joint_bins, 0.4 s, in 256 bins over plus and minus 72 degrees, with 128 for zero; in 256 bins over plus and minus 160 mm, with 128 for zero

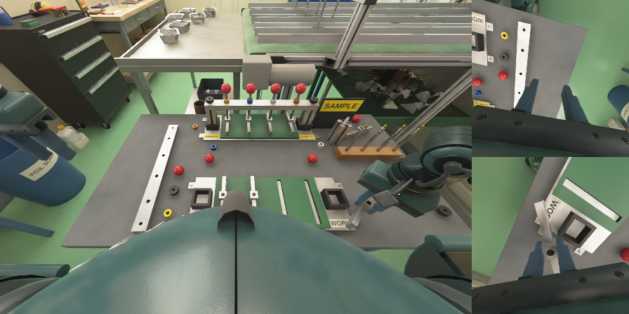R joints 116 95 -124 143 -98 87 -85, 258 -330 89, 0 -1 -100, 73 69 -1, 21. L joints 84 87 -61 126 104 -109 40, 310 370 231, 0 0 -100, 0 100 0, 41. Torso joints 356. Base. Head 0 52. Camera 105 0 478, 62 0 -78, 0 -100 0

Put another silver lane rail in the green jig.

117 71 136 126 134 108 130 0 128 128 128 128 128 128 128 94 128 128 128 128 128 128
